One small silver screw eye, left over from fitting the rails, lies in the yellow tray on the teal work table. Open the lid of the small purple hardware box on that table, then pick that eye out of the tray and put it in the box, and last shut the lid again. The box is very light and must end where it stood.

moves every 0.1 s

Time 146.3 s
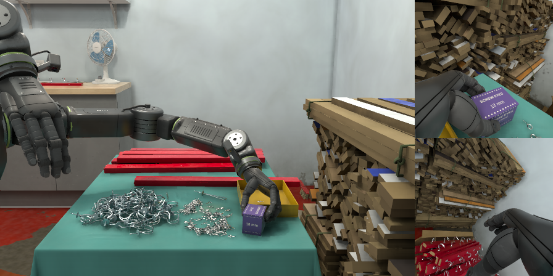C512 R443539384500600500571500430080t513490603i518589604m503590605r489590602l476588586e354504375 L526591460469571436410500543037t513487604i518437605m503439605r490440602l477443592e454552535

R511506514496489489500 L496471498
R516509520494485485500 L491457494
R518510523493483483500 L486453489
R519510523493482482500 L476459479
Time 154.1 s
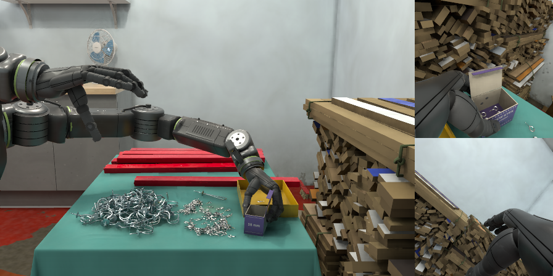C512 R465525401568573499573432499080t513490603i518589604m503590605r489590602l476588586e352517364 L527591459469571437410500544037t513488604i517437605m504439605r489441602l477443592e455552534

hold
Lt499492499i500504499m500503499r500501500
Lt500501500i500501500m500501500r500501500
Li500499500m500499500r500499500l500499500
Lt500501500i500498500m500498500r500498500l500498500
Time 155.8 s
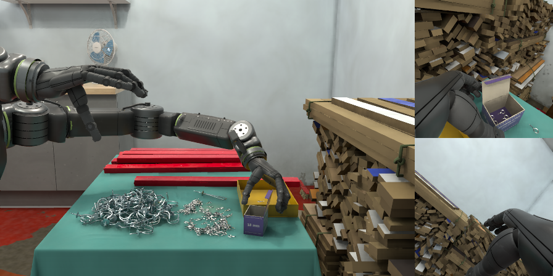C512 R465525401568573499573432499080t513490603i518589604m503590605r489590602l476588586e352517364 L529586464469571437410500544066t513500605i517421605m503422605r489421602l477422591e454551534

L507482516
L504488511
hold
hold
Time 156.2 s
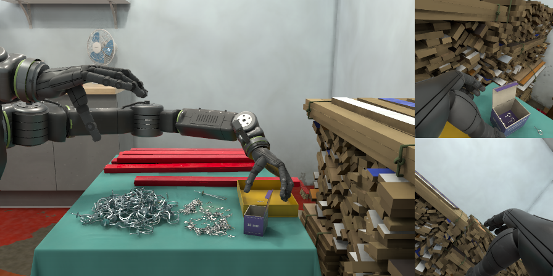C512 R465525401568573499573432499080t513490603i518589604m503590605r489590602l476588586e352517364 L531580469469571437410500544072t513503605i518418605m503419605r489418602l477417589e455550534

hold
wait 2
Lt500501500i499499500m500505499r500501500
Lt500503500i498496500m500523493r500514499l501507503
Lt500506499i496494499m501540476r501538485l503530502
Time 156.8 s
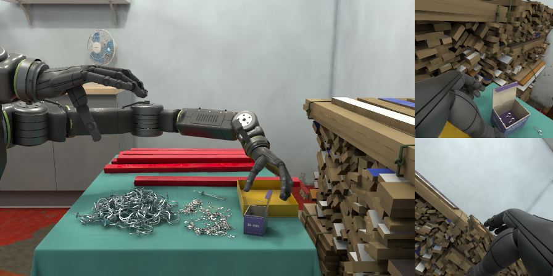C512 R465525401568573499573432499080t513490603i518589604m503590605r489590602l476588586e352517364 L531580469469571437410500544070t513504605i517416605m503427604r489422602l477419589e455550534

Lt500506499i496495499m502537462r502545465l506548485
Li497497499r502530459l505541463
Lr502511472l502518462
Lt500501500m500502494r501502489l500502476
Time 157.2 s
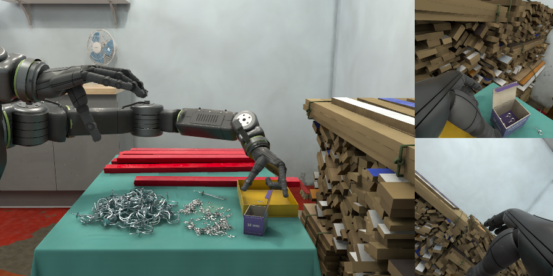C512 R465525401568573499573432499080t513490603i518589604m503590605r489590602l476588586e352517364 L531580469469571437410500544060t513510603i513412604m505463568r491466564l483469566e455550534

Lm500500496r500500497
L499500500501499500500t500498501i500502501r500500496l500500497
L501499503503493501500t500495501i500504501l500500498
L502498507506486502500t500498501i500502501l500500499
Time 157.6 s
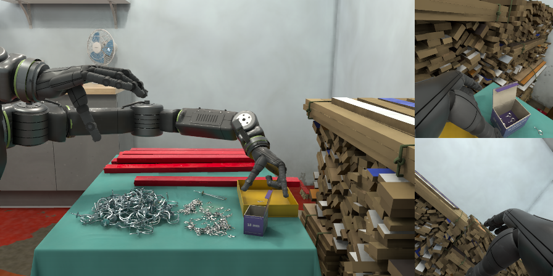C512 R465525401568573499573432499080t513490603i518589604m503590605r489590602l476588586e352517364 L531580469470571437410500543058t513509604i513413605m505463563r492466556l482467550e454550534

L503497509508480503500t500497501i500502501
L504496511509477503500t500493502i500505501m500500498r500500498l500500499
L504496510509476503500t500497500i500503500m500500499r499500500l501500500
L505496511509476503500t500499500i500502500
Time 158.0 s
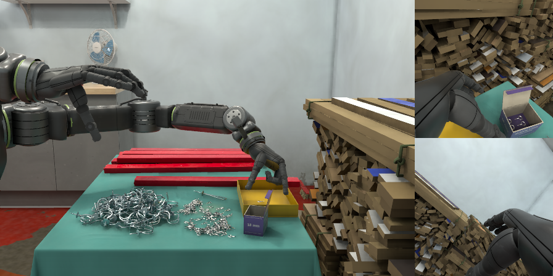C512 R465525401568573499573432499080t513490603i518589604m503590605r489590602l476588586e352517364 L533579472481576438402493521049t513503605i513419606m505463562r492466555l482467549e452548539

L504496510509477503500t500495501i500505501m500500499r500500499l500500499
L505496510509477503500t500499499i500502496m500500501r501500500l500500501
L504497510509477503500t500498497i500503495
L505497510510476503500t500500496i500501493r500500501l500500501
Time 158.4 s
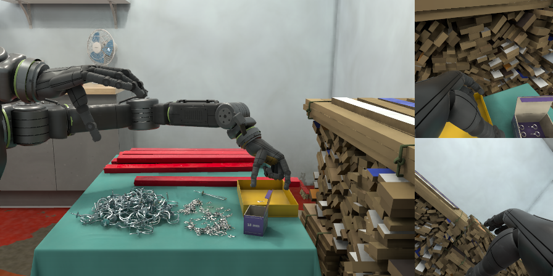C512 R465525401568573499573432499080t513490603i518589604m503590605r489590602l476588586e352517364 L535578476493582443401488495044t513500605i513423603m505463562r492466555l482468550e451547540

L505498510510476503500t500497493i500502494
L505499510510476503500t500496494i500504494
L506501511510476503500t500495494i500504495
L506502511510476503500t500495493i500504494
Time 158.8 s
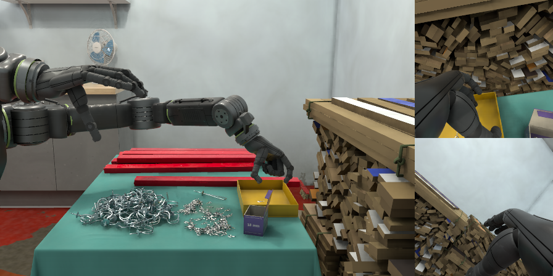C512 R465525401568573499573432499080t513490603i518589604m503590605r489590602l476588586e352517364 L538578479504588452406487468038t513496597i513428596m505463563r492466556l482468550e452546538

L506503511510476503500t500495494i500503496
L506504512510477503500t500496495i500504497
L507506512510477503500t500495497i500504499e510496479
L507508513510477503500t500498499i500502499e510494477
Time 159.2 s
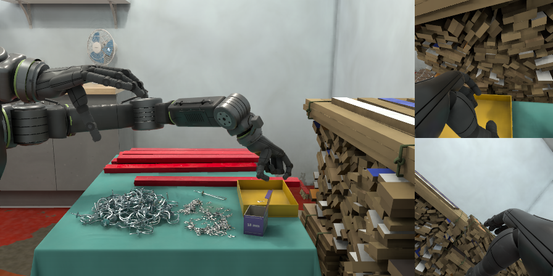C512 R465525401568573499573432499080t513490603i518589604m503590605r489590602l476588586e352517364 L540580483512592464418489445029t513490591i513433591m505463563r492466556l482468550e455546533

L508511513510476503500t500494499i501505499m500500498r500500498l500499498e511496475
L508513513510476504500t500496500i500504500m500500499r500499500l501500500e511494471
L508514513510476504500t500496500i500504501m500500501r500500501e511486467
L509515514510477504500t501495500i500504501m500500501r500500501l500500501e511480463
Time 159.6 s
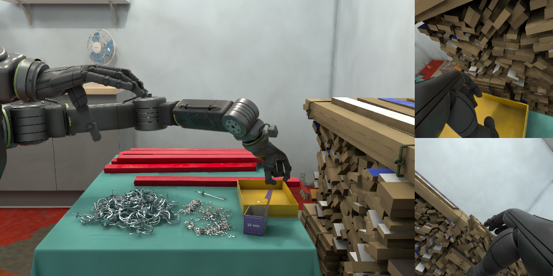C512 R465525401568573499573432499080t513490603i518589604m503590605r489590602l476588586e352517364 L543583487515596475433492426023t513485590i514437591m505463561r492466555l482467550e459544525

L509514515510477503500t501492500i500504500e511480459
L509511516510478503500i501505500e510484455
L506507512508483502500t500499500i500504500e507490463
Lt501500500i500503500
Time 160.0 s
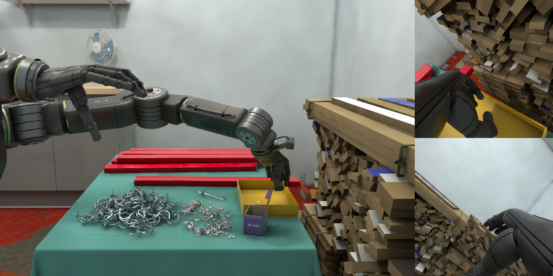C512 R465525401568573499573432499080t513490603i518589604m503590605r489590602l476588586e352517364 L546588493516598491455499411012t514478590i514442591m505463562r492466556l482467550e462538512

L500501502502496500500t501500500
R498500500 Lt500501500i500501500
L499500500t500498499i501505499m500500499r500500499l501500499
Lt499500500i500501500m499500500r499500500l501500500
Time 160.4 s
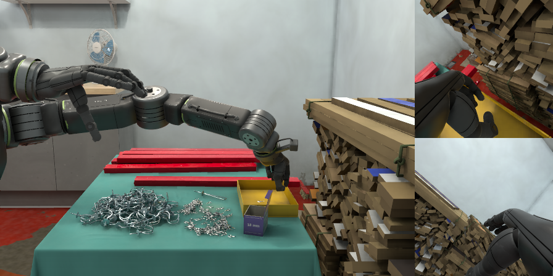C512 R465525401568573499573432499080t513490603i518589604m503590605r489590602l476588586e352517364 L547588494516598493458500409012t515479590i514444591m505463562r492466556l482467550e462538510

L491501500500503500500t500496499i501503499m500500499r500500499l500500499
L477504502500508500500t500499501i500498501m500500501r500500501l500500501e492490533
L463507503501512501500e485487549
L455509504501514501500e482488553
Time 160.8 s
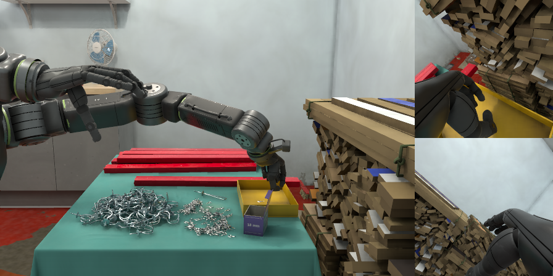C512 R465525401568573499573432499080t513490603i518589604m503590605r489590602l476588586e352517364 L542589494516598493453501412009t514476591i515445592m505463562r492466556l482467550e460536518

L459510503500513502500t500501500e484493543
L472507502l500500499e489498528
Lr500500499
L494502500
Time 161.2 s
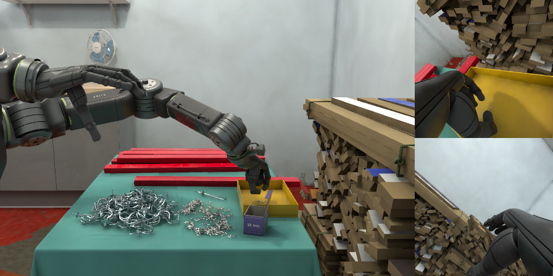C512 R464525401568573499573432499080t513490603i518589604m503590605r489590602l476588586e352517364 L532591495514599491443501418011t514477591i515444592m505463563r492466556l482467550e456534529

hold
hold
L501507504499500498500
L504513508497500496500
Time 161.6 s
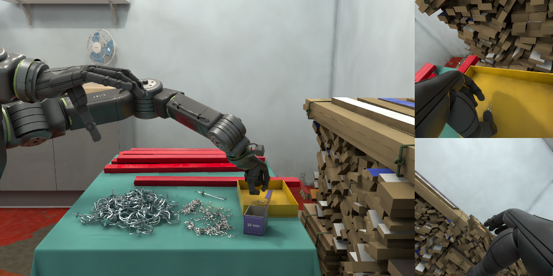C512 R465525401568573499573432499080t513490603i518589604m503590605r489590602l476588586e352517364 L532592495514599491443500418011t514477591i515444592m505463563r492466555l482467550e456534529

L504517509497500496500
L503517507e499512506
L500516503499500498500e500510503
L500514501e501511501
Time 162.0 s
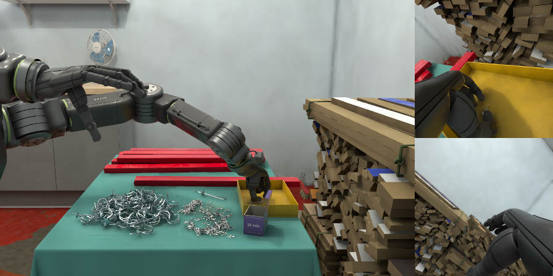C512 R465525401568573499573432499080t513490603i518589604m503590605r489590602l476588586e352517364 L533597497517598488443500418011t514477591i515444592m505463563r492466555l482467550e455538531

L499509501e501506500
L499505501
hold
Lt500497500i500503500
Lt500495500i500505500
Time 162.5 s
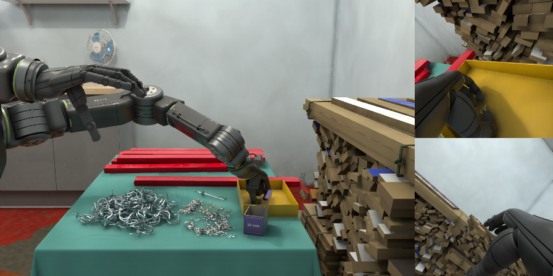C512 R464525401568573499573432499080t513490603i518589604m503590605r489590602l476588586e352517364 L533598497518598488443500418010t515477590i515445591m505463563r492466555l482467550e456539531

hold
Li500504501
Li500504501
Lt499499501i500504501
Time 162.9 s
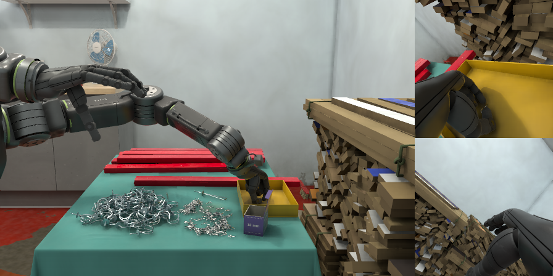C512 R464525401568573499573432499080t513490603i518589604m503590605r489590602l476588586e352517364 L533598497518598488443500418003t515472590i515451591m505463563r492466555l482467550e455539531

Lt499498500i500505500
Lt500497500i501505500
Lt500497501i501505500
Lt500497501
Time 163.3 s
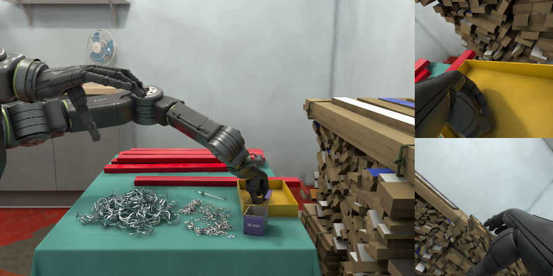C512 R464525401568573499573432499080t513490603i518589604m503590605r489590602l476588586e352517364 L533598497518598488443500418000t515470590i516456591m505463563r492466555l482467550e455539531

Lt500497501
Lt500497501
Lt500496501
hold
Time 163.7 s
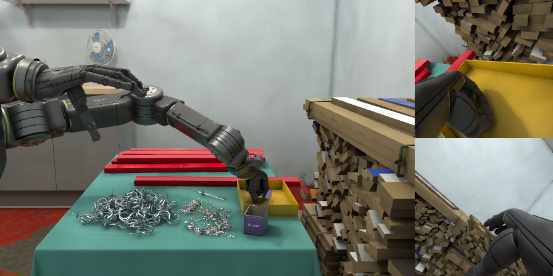C512 R464525401568573499573432499080t513490603i518589604m503590605r489590602l476588586e352517364 L533598497518598488443500418000t515467590i516457592m505463563r492466555l482467550e455539531

Lt499500500i500502499
Lt500498498i501505497m500500498r500500499l500500499
Lt500497498m500500497r500500497l501500498
hold
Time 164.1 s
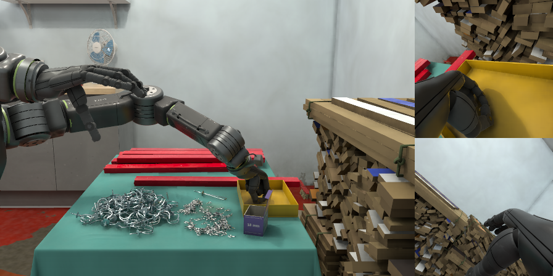C512 R464525401568573499573432499080t513490603i518589604m503590605r489590602l476588586e352517364 L533598497518598488443500418000t515467590i517458591m505463561r492466554l482467549e456539531

Lm500500497l501500498
Lm500500497r500500498l500500498
Lr500500498
Lm500500497r500500498l500500498
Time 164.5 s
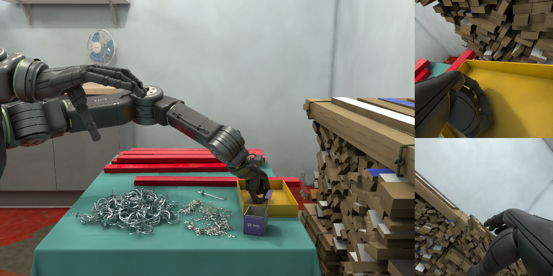C512 R464525401568573499573432499080t513490603i518589604m503590605r489590602l476588586e352517364 L533598497518598488443500418000t515467590i517458591m505463557r492467551l482467546e456539531

hold
L499500500
L499495500m500499498r500499499l500499499
L499487500500501500500
L499479500500502499500t500497499r500499499
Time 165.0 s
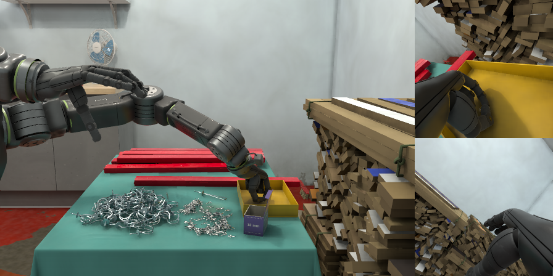C512 R465525401568573499573432499080t513490603i518589604m503590605r489590602l476588586e352517365 L534597497517598488443500418000t515467590i517458592m505462554r492466550l482466545e455539532

L498470499500504496500t500498499i499503498m500500501r500499499
L497460497500506494500m500501502r500499500l500500501
L494457488500509492500t501498499r500500501e492490512
L489460472500511490500m500500502e495487506
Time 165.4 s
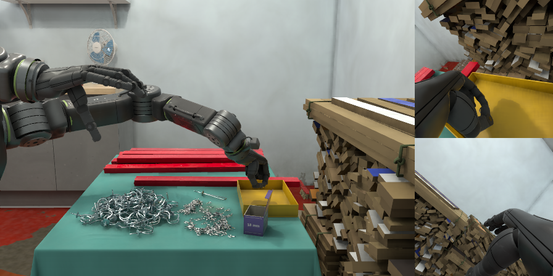C512 R465525401568573499573432499080t513490603i518589604m503590605r489590602l476588586e352517364 L533586496521597487438503421000t514467590i516458592m505463556r492465549l482466545e453538535

L484470457500513489500e499485498
L480482445500513489500e503486490
L479491439500512490500
L478495436499512490500
